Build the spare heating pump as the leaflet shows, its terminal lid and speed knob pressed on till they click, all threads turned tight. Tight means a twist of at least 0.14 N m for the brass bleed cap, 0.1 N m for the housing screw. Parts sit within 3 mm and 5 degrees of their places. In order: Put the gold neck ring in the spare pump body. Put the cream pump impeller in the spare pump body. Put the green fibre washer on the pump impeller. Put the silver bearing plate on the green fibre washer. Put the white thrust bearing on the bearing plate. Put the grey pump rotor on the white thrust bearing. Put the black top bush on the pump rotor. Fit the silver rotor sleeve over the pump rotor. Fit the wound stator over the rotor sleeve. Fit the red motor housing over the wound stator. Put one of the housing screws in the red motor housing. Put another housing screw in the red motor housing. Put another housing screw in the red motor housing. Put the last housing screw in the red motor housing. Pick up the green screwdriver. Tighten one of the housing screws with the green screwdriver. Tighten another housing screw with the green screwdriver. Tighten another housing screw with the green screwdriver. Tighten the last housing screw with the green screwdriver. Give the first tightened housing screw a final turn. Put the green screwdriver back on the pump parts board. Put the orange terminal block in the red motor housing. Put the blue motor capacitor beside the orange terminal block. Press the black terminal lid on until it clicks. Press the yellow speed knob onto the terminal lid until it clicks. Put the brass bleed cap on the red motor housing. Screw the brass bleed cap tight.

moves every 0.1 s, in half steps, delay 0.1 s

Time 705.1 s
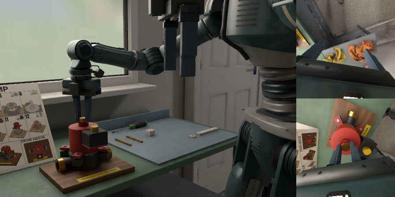C509 R450555474501600500591499459025e507511522 L512507366501600500513499401110e565463314

R500500503502622501500e508516486
R500500503502622501500
R502500501502620501500
R502500501502620501500
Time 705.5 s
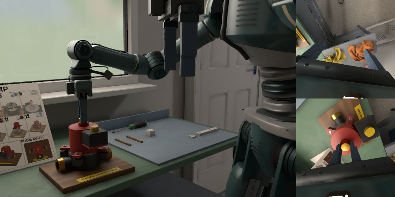C509 R450555474502600500526500403025e508515518 L512507366501600500513499401110e564463314

R502500501502622501500
R502500501502622501500
R500500500500622500500
R500500500500620500500
